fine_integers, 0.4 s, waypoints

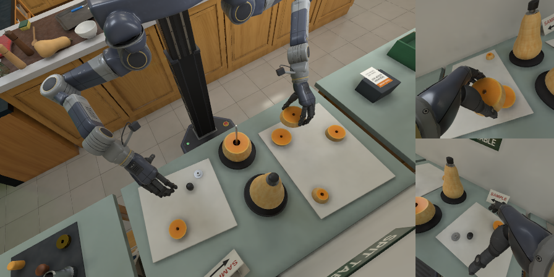R 435 -313 219, -6 36 -93, 99 17 0, 96, tips 15 -31 112, 21 123 113, 4 124 114, -13 125 110, -29 118 91. L 446 255 147, 7 -33 -94, -100 -5 -6, 88, tips 14 5 125, 21 -97 126, 4 -100 125, -12 -97 121, -28 -97 106. Base. Camera 757 -198 866, -48 11 -87, 45 88 -14
43496,-31309,21875,-18323,-21667,-3396,9600,1513,-3065,11209,2097,12304,11277,369,12425,11353,-1258,12469,10967,-2856,11790,9147,44632,25489,14677,21113,-20212,4169,8838,1398,460,12512,2100,-9739,12639,363,-10018,12547,-1227,-9661,12144,-2786,-9679,10573,0,0,0

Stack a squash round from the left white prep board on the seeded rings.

43492,-31313,21894,-18315,-21663,-3404,9600,1480,-3125,11121,2091,12277,11282,376,12461,11323,-1252,12518,11005,-2919,12014,8895,43685,17488,20913,19788,-21233,4016,7345,1464,-2558,12721,2065,-8066,12834,451,-9021,12646,-1258,-9066,12274,-2786,-9679,10673,-12,7,1
